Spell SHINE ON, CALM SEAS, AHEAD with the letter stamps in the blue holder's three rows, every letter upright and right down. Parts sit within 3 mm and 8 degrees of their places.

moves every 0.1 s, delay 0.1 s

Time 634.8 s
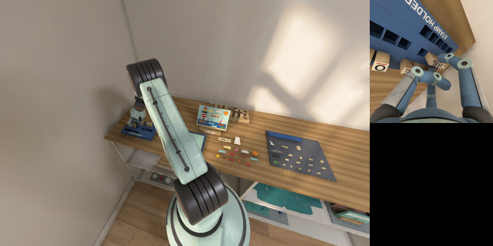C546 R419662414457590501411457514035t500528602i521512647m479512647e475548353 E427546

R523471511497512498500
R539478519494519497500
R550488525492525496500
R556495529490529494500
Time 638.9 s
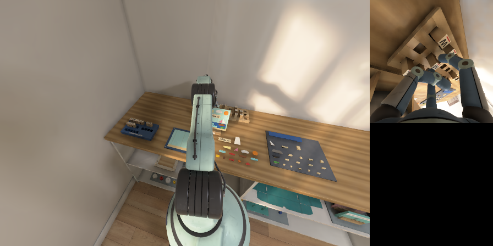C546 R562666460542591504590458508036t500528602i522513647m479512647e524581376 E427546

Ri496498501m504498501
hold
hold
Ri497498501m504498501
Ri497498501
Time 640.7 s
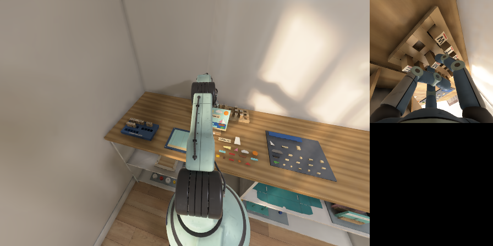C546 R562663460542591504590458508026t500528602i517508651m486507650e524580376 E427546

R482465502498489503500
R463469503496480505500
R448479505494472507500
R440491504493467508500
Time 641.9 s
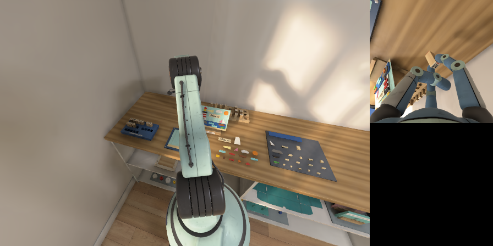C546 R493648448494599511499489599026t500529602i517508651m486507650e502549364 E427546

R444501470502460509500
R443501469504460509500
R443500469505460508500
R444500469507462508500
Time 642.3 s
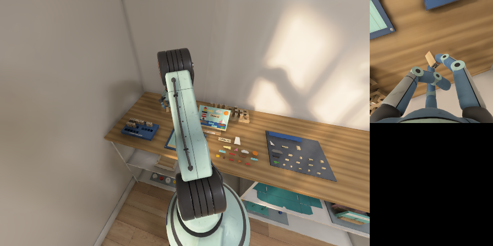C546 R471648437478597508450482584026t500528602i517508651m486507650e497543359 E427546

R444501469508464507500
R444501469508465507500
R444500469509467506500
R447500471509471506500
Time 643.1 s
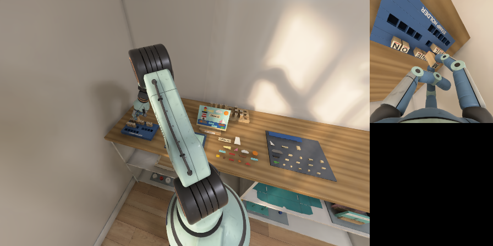C546 R426648412458591502410458510026t500528602i517508651m486507650e480538348 E427546

R494500496501497501500
hold
hold
R499504502499501500500
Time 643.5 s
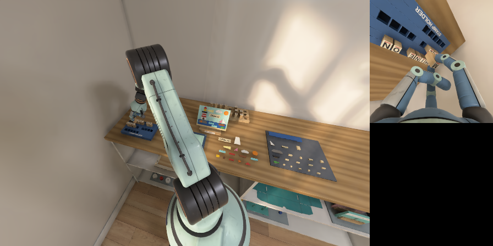C546 R425648411457590502410457507026t500528602i517508651m486507650e479538348 E427546

R498508503499502499500
R498515502499504499500
R499522501499504499500
R500523500499503499500
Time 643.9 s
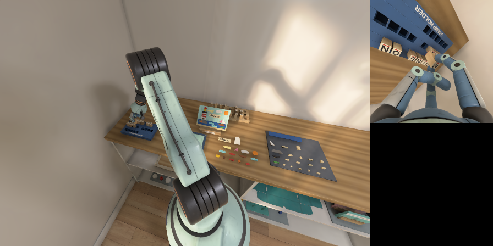C546 R424653412458591502410458511026t500528602i517508651m486507650e478540349 E427546

R500521500
R500516500
R500512500
hold
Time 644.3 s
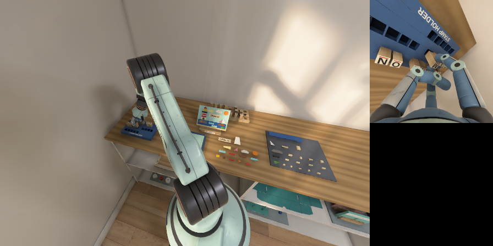C546 R424661412459591502410459513026t500528603i517508651m486507650e476546353 E427546

R500501500
hold
hold
R500502500
R500505500501499499500
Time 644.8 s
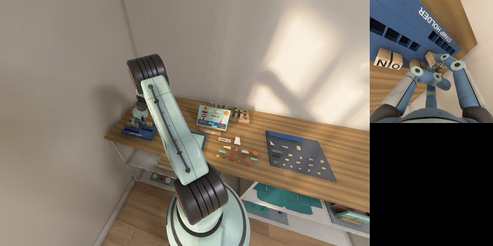C546 R424662412459591502410459513026t500529602i517508651m486507650e476546353 E427546

R500507500
R500507499
R500506500
R500505500
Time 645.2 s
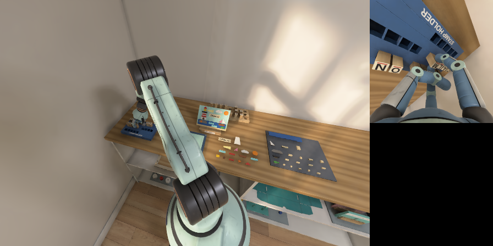C546 R424664412460592503409460512026t500528602i517508651m486507650e475547353 E427546

hold
hold
hold
Ri502501500m494504500
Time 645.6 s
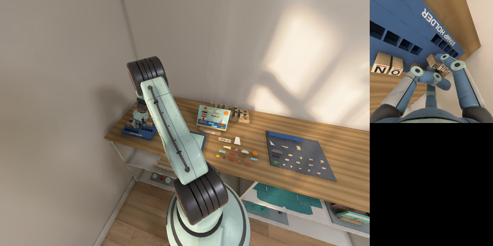C546 R424665412460592503409460512026t500528602i517508651m486507650e475548354 E427546

Ri504502500m492505500
Ri505503500m493504499
Ri503502500m494503500
Ri499500500m496501501
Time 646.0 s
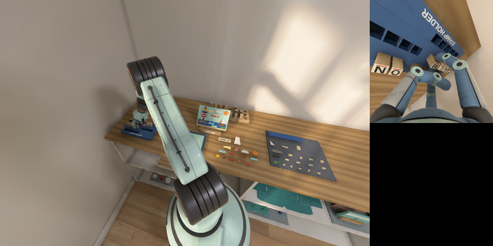C546 R424665412460592503409460512034t500528602i521510651m480511649e475548354 E427546

Ri498499500m498500502
Rm501497502
Rm503495501
Rm504494501
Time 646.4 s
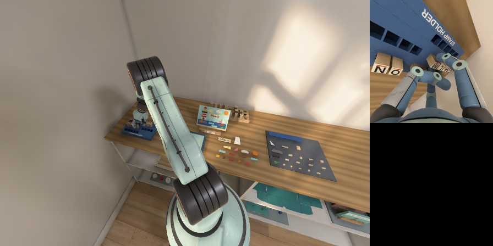C546 R424665412460592503409460512032t500528602i519509651m480511651e475548354 E427546

Rm504495500
Rm503498499
Rm499503498
Ri501502498m494506499
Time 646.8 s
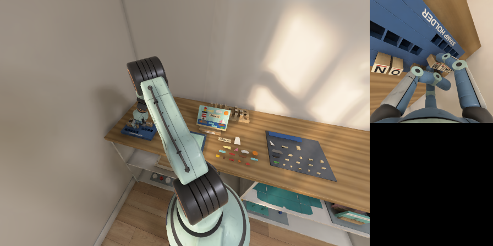C546 R424665412460592503409460512028t500529602i519509651m484506650e475548354 E427546

Ri504503498m494506499
Ri504504498m495504498
Ri502502498m494505498
Rm494505498
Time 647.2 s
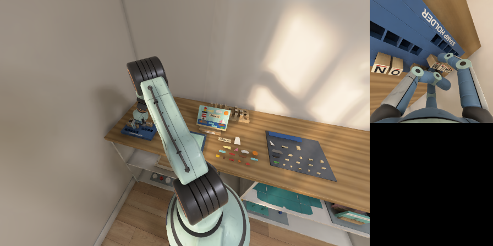C546 R424665412460592503409460512035t500528602i522512648m480512648e475548354 E427546

Rm493504498
R500499500m496501498
R500497500m499498500
R500496501m503495502
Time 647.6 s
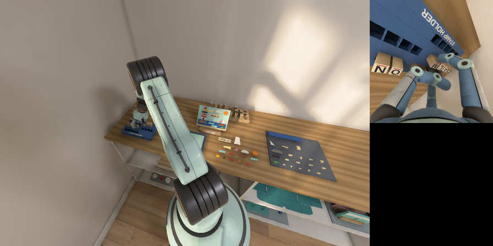C546 R424665412460592503409460512039t500528602i521512647m475515645e475548354 E427546

R500495500m504496502
R501491500m504498501
R504480502500503500500m502500500
R511471506499506500500
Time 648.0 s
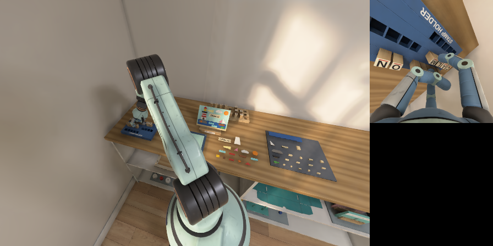C546 R424661412460592503409460512036t500528602i521512647m478511647e476546353 E427546

R526473514498512498500
R540481522496519497500
R551490528495524496500
R557496530494527495500
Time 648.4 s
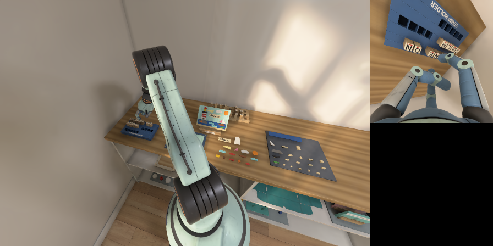C546 R441651421465593509415464539035t500528602i521512647m479512647e484539351 E427546

R557499531494529494500
R558500531494530494500
R558500531495532494500
R557500531496533493500
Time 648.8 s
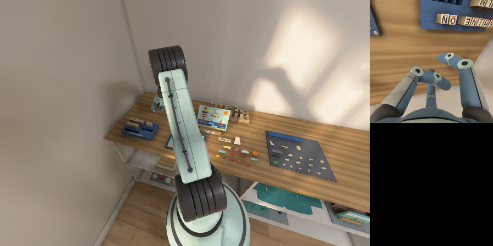C546 R464651433476596512435475571036t500528602i521512647m479512647e491541355 E427546

R557500531497533493500
R557500531499534493500
R557501529501535493500
R557501528502536493500
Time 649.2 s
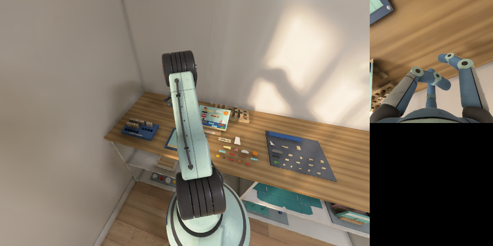C546 R489651447493598516476482596035t500528602i521512647m479512647e500546361 E427546

R559500526503536492500
R560500524505536492500
R560500521507535493500
R562501519508535493500
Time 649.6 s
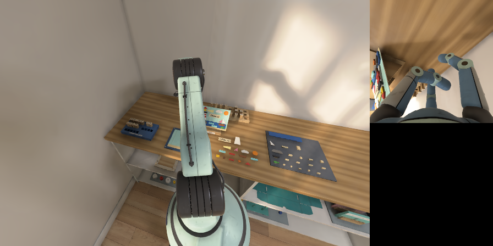C546 R520651459516597520533476591036t500529602i521512647m479512647e509555367 E427546

R563501516509535492500
R563501512510534492500
R563500508511532492500
R564501504511531493500
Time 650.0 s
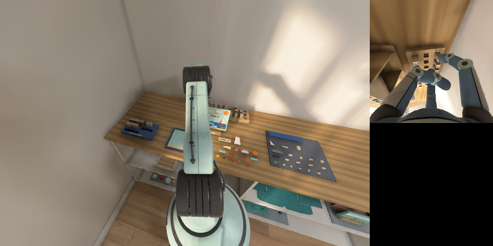C546 R545651464534592519566462565036t500528602i521512647m479512647e516561371 E427546

R563501502511529493500
R561501501511526493500
R552501501511521494500
R542501501509516495500
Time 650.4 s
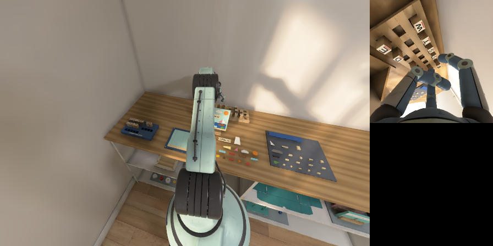C546 R575651464551584516581446522036t500528602i521512647m479512647e527571373 E427546

R527500501506510497500
R517500500504506498500
R507500500
hold
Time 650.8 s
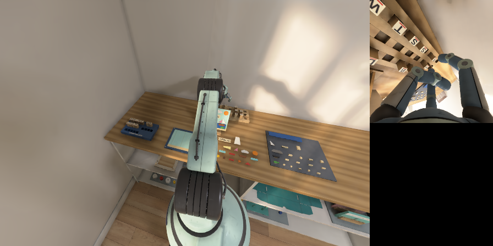C546 R583651465555582516582443510036t500528602i521512647m479512647e530574374 E427546

hold
hold
R500500501
hold
R500503500
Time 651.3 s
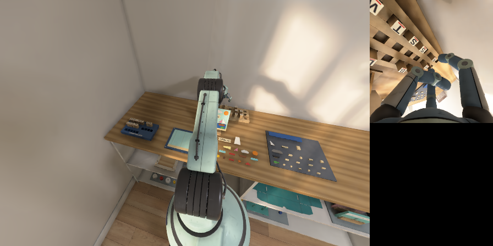C546 R583651465555582516581443510035t500528602i521512647m479512647e531575374 E427546

R500507500
R500515501
R500523501
R500526501
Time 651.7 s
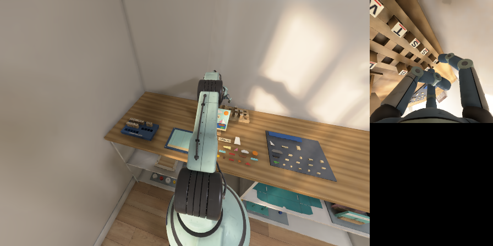C546 R584656465555582516581443510036t500529602i521512647m479512647e531579375 E427546

R500525501
R500521500
R500514500
R500509500
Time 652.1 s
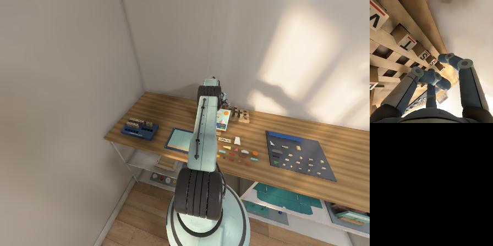C546 R584666465555582516581443510036t500528602i521512647m479512647e531585376 E427546

hold
hold
hold
hold
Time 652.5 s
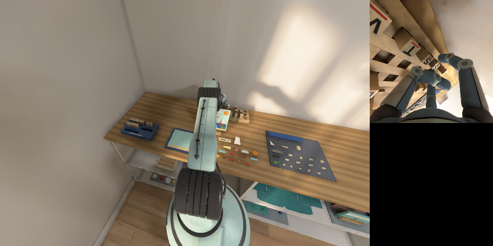C546 R584667465555582516581443510036t500528602i521512647m479512647e531586376 E427546

Ri496498501m504498501
hold
hold
Ri496498501m504498501
Ri496498500m504498500
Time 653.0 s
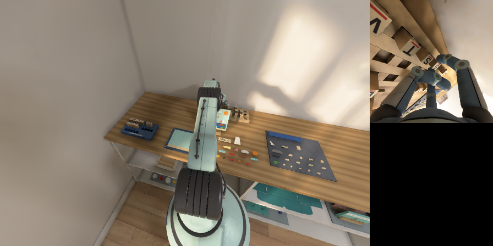C546 R584667465555582516581443510030t500528602i518510648m482510648e531586376 E427546

Ri496498500m504498500
Ri496498500m504499500
Rm504499500
Ri496498500m505499500
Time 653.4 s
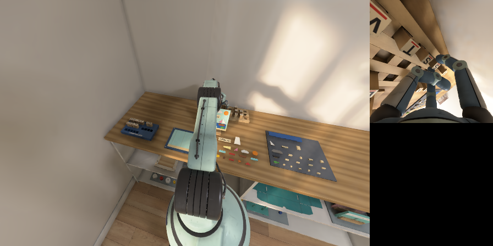C546 R584667465555582516581443510028t500528602i516509650m483509650e531586376 E427546

Ri495497499m506499499
hold
R500501500
R500500500
R500495500
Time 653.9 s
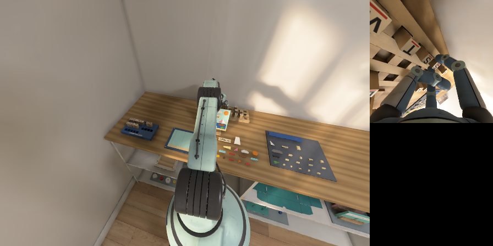C546 R584667465556582516581443510027t500529602i516509650m484509650e531586376 E427546

R500488500
R500476501500499501500
R496467500499497501500
R481465499495491503500
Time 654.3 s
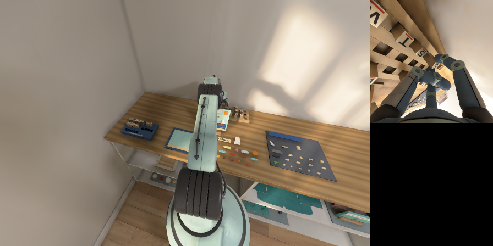C546 R583658465554582517582444512026t500528602i516507650m484509650e531578375 E427546

R464469500491483505500
R449481500489477506500
R440491499487472507500
R437497498487468508500
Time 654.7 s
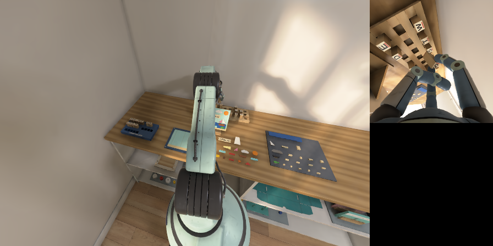C546 R562649465541589519576455547026t500528602i516507650m485509650e523565372 E427546

R437499496487466509500
R436500493488464509500
R437500490489463510500
R439500485490462511500
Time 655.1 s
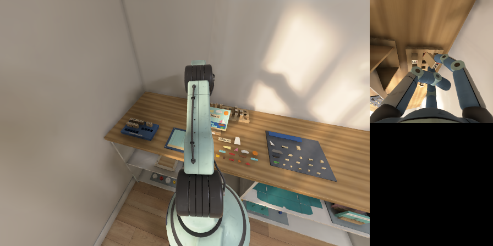C546 R537648463522596520549472582026t500528602i516507650m485509650e517560370 E427546

R439501481492460511500
R441501478495460511500
R441500476496460512500
R443500473498460512500
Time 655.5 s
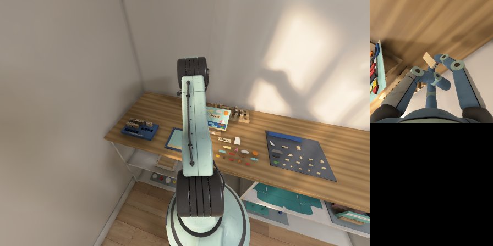C546 R510649454497599515497484599026t500528602i516507650m485509650e511552366 E427546

R443501471500460513500
R445501469503463513500
R446501466504464513500
R446501465506465513500
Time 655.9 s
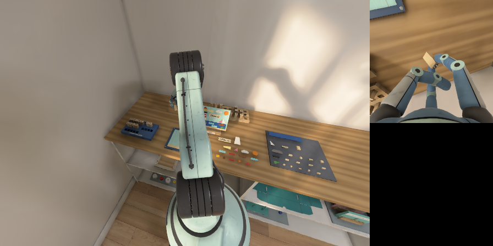C546 R485649441472596509446477581026t500529602i516507650m485509650e505546362 E427546

R447501466507467513500
R447501466508469512500
R446501465509470511500
R446500465510472511500
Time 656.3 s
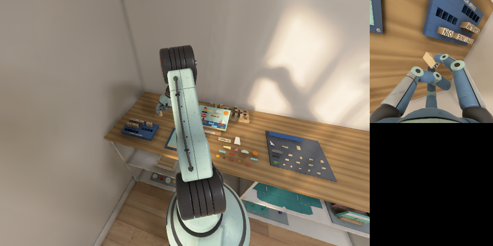C546 R458649424452588500419456539026t500528602i516507650m485509650e497540356 E427546

R449501467509475510500
R457501472508480508500
R466501478506485506500
R477500485504490504500
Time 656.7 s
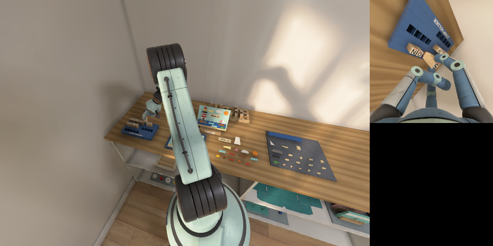C546 R440649412443582495418444509026t500529602i516507650m485509650e491539354 E427546

R486500491502494503500
R494500496
R499501499
hold
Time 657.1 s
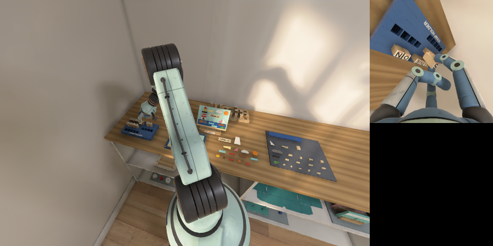C546 R435649409441580493419441501026t500528602i516507650m485509650e488539352 E427546

R500500500500499500500
hold
hold
R500502500499502500500
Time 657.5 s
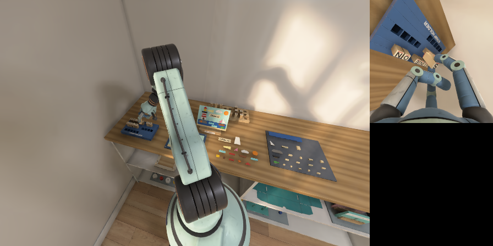C546 R435649408441580492419441501026t500528602i516507650m485509650e488539353 E427546

R499505500499505499500
R499506500499509498500
R499507500498511498500
R500510499497512498500
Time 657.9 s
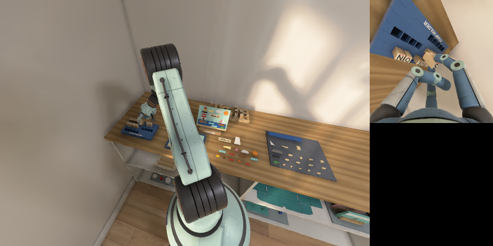C546 R434651409442582497419443512026t500529602i516507650m485509650e487539352 E427546

R499514500498511499500
R499518500499506499500
R500521500
R500518500
